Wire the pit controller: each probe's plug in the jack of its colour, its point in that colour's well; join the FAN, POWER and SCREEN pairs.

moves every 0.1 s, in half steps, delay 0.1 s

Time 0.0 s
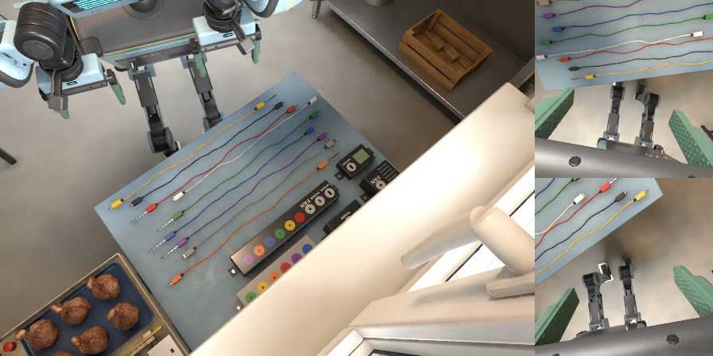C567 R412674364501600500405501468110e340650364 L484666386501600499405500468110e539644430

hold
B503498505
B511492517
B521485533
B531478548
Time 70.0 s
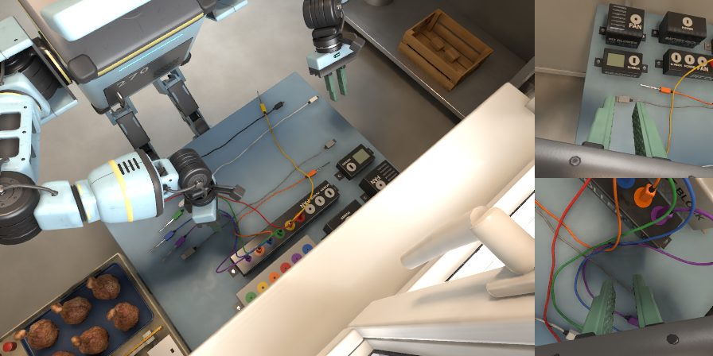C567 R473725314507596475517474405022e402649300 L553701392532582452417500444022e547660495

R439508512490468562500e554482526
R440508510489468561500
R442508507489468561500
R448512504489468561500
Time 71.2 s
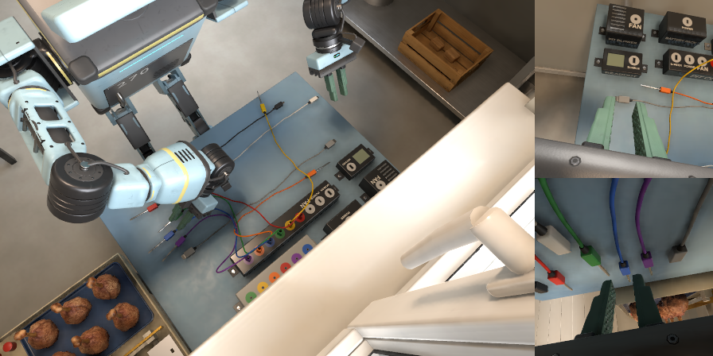C567 R447738316448570451569500427022e423655310 L553701392532582452417500444022e547660495

hold
R498502499
R492510491
R484518482
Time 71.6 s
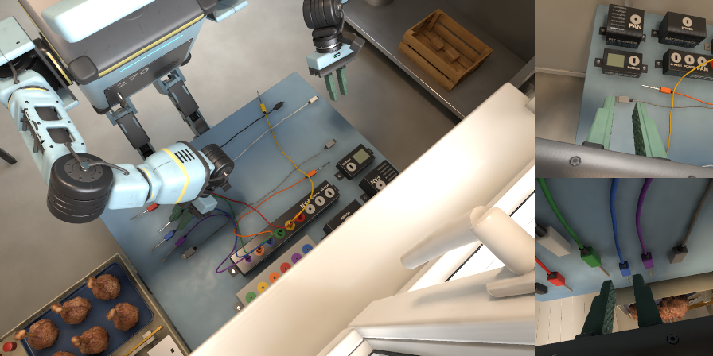C567 R446739315448571451569500427022e422655309 L553701392532582452417500444022e547660495

R479524478
R481526479500502500500
R484522484
R488518490
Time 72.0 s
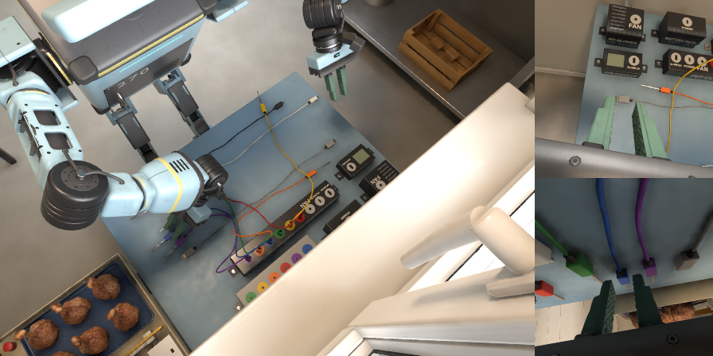C567 R443744311448571452568500427022e419658307 L553701392532582452417500444022e547660495

R494510495
R498504499
hold
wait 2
R500500500500500500478
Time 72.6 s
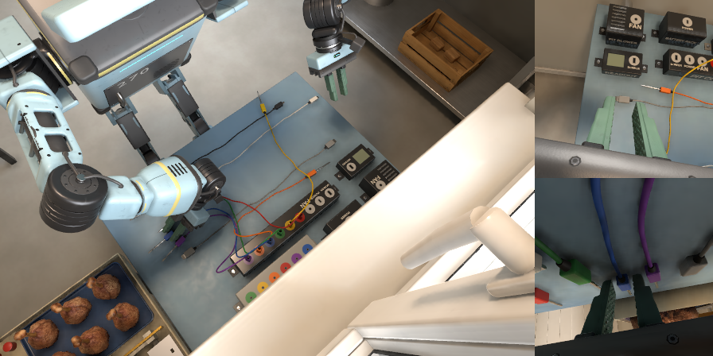C567 R442746310448571452568500427021e419659307 L553701392532582452417500444022e547660495

hold
hold
hold
R501488498502500494500
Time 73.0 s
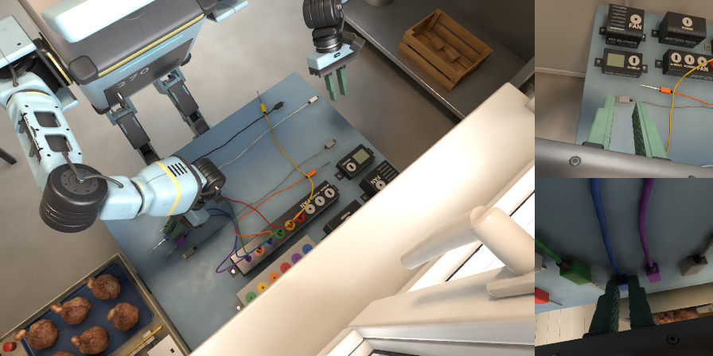C567 R442746310448570452568500427012e419659307 L553701392532582452417500444022e547660495

R503466500507500485500
R506440502515502476500e442444479 Le500502500
R513418503519504467500e420430478
R533406504524504458500
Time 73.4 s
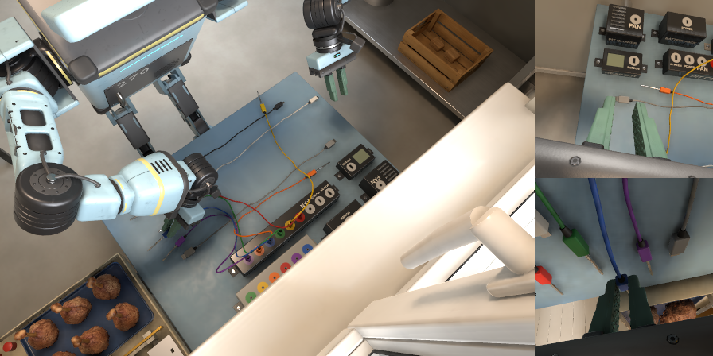C567 R443733311461583460567495426012e407648302 L553701392532582452417500444022e547660495

R560406503528504450500
R585414500529504449500
R606430497527504452500
R619442497525504453500e494502498
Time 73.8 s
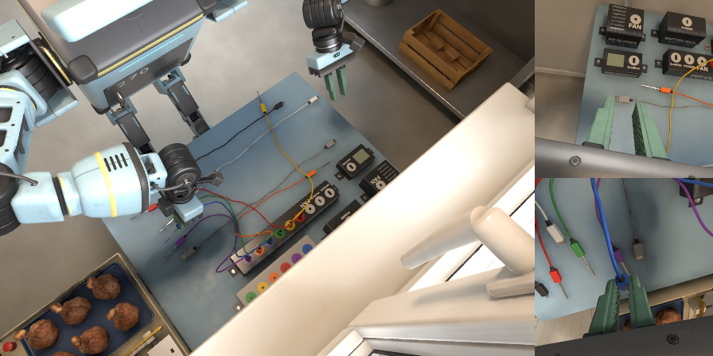C567 R461715311495598480562487422012e393643299 L553701392532582452417500444022e547660495

R623446498525504453500e508508499
R623446498527502452500e513518497
R623446498527502452500e515524497
R623444498527504452500e528526500
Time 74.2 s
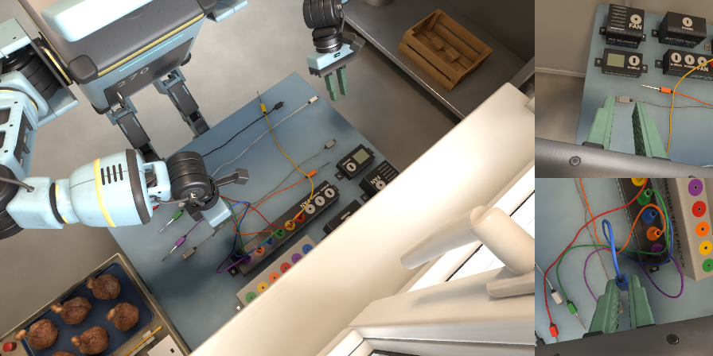C567 R487702311529596500555483418012e396646299 L553701392532582452417500444022e547660495

R623442498525504453500e534528502
R623446495527504452500e537540502
R624452491529504449500e543550504
R611484475525506461500e554554510
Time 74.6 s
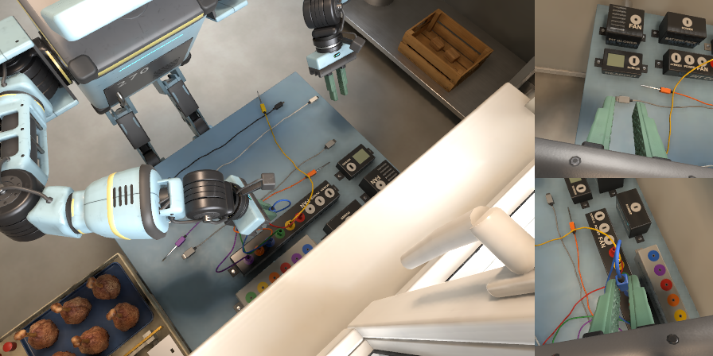C567 R517689309564575518545483412012e404653300 L553701392532582452417500444022e547660495

R589532454518512481500
R565568450515516497500
R540582458516518506500
R524572471516518506500
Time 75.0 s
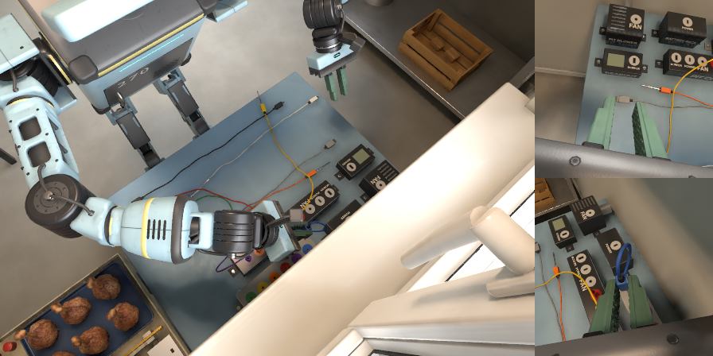C567 R529699300568571520535492407012e416665305 L553701392532582452417500444022e547660495

R511560483513516506500
R506540492510510503500
R503520497504504501500
hold
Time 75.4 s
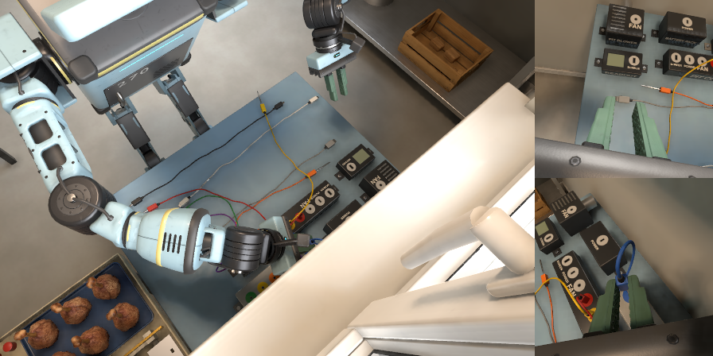C567 R531708297568571520528500404012e419670306 L553701392532582452417500444022e547660495

hold
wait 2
R503506503
R506510505
hold
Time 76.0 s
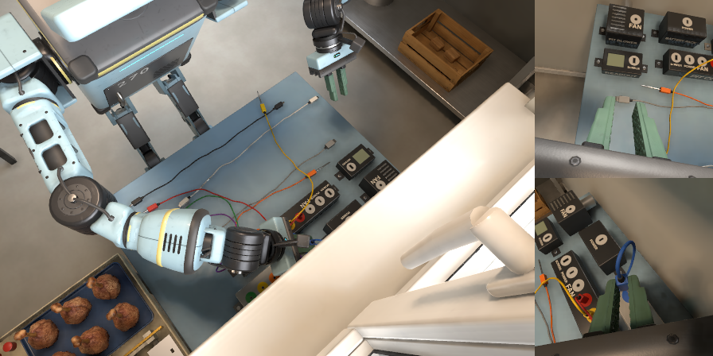C567 R531709297568571520528500404012e420671307 L553701392532582452417500444022e547660495

R503502503
hold
hold
hold
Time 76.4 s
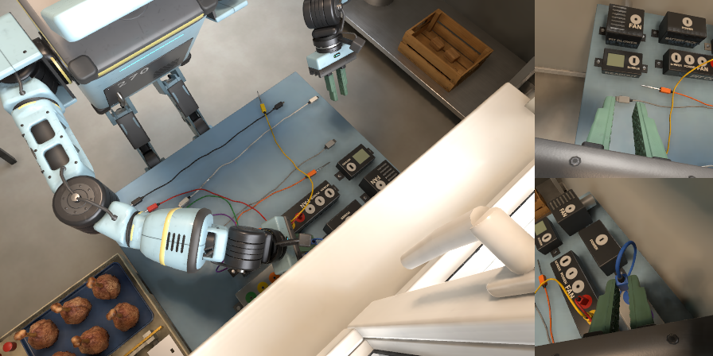C567 R532710298568571520528500404012e420671307 L553701392532582452417500444022e547660495

R499506502
R497512500e497498497
R498516499
R500514500
hold
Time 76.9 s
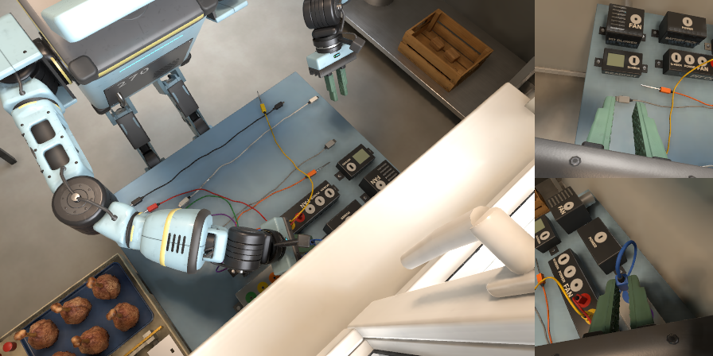C567 R532712298568571520528500404012e420672307 L553701392532582452417500444022e547661495

hold
hold
hold
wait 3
R500520503
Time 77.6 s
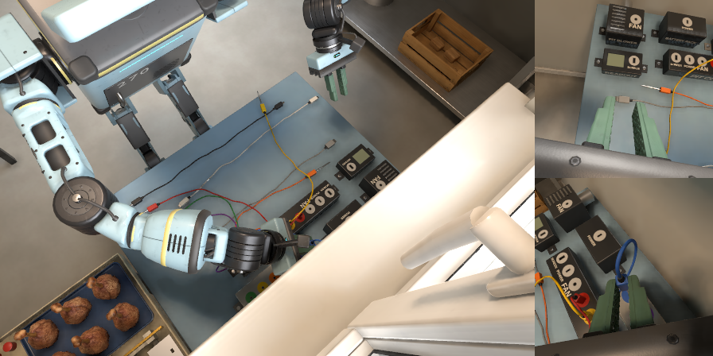C567 R532713298568571519528500404012e420672307 L553701392532582452417500444022e547661495

R500542503
R500554503
R500558503502500501500
R500564503
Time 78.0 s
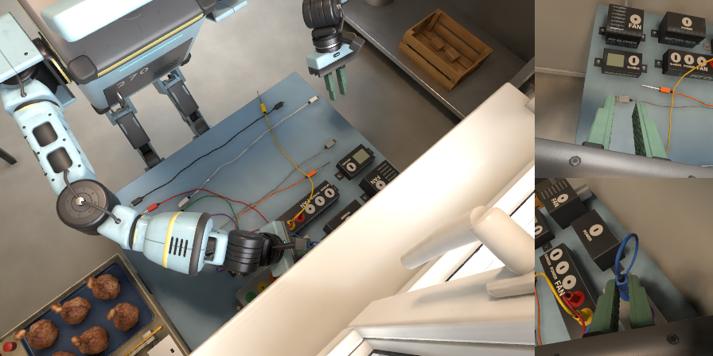C567 R532721298570569519527499404012e420677307 L553701392532582452417500444022e547660495

R500570503
R500556503
hold
R500522503
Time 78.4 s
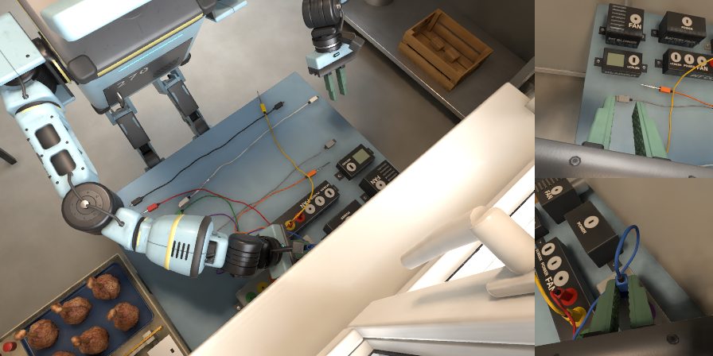C567 R532725298570569520527499404012e420681308 L553701392532582452417500444022e547661495

R500514503
R500504503
R500496503
hold
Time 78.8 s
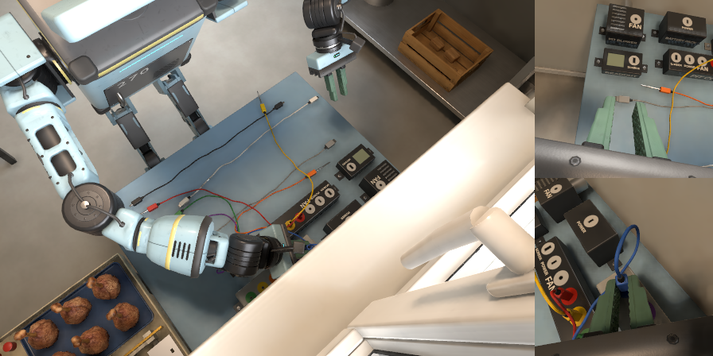C567 R532725298569570520528500404012e420680308 L553701392532582452417500444022e547661495

hold
hold
hold
R502494504500500503510
hold
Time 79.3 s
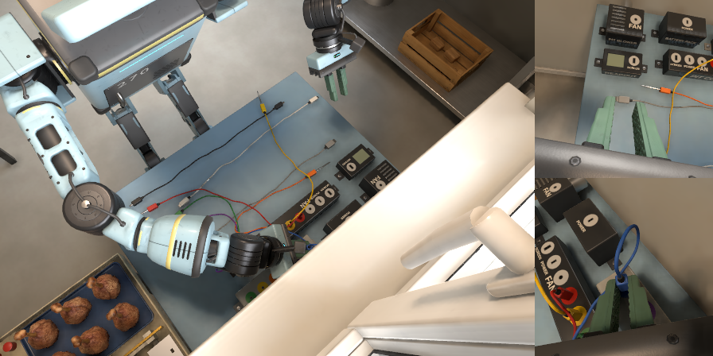C567 R532725298568570520528500404020e420679308 L553701391532582452417500444022e547661495

R500498500
hold
hold
hold
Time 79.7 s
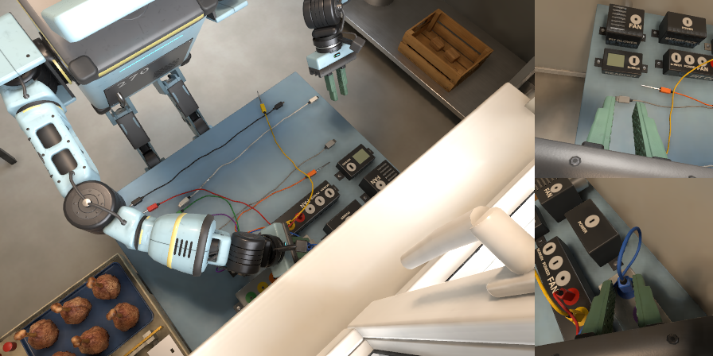C567 R532724298568571520528500404022e421679308 L553701392532582452417500444022e547661495

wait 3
R498500499
Re498494499
hold
hold
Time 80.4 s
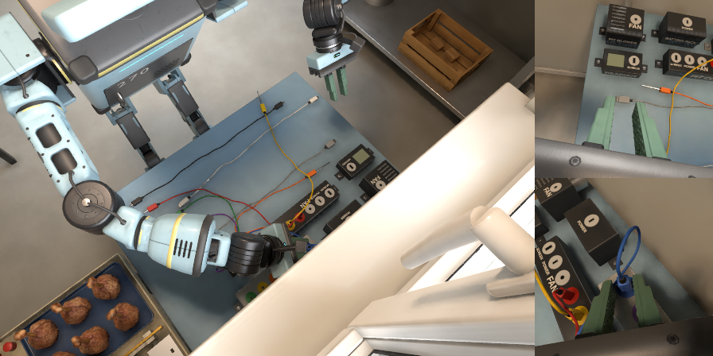C567 R532724298568571520528500404022e421678308 L553701392532582452417500444022e547660495

hold
R485486496
R468470492
R456458490
